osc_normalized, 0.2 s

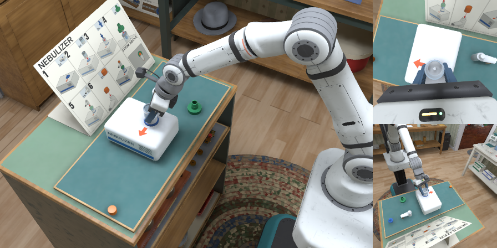R 689 46 135, 41 11 -91, 25 -97 0, 40. Camera 242 732 1105, 26 -56 -79, -91 -41 -1

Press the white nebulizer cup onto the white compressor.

[-0.001, 0.000, -0.027, 0.000, 0.000, 0.000, 0.45]
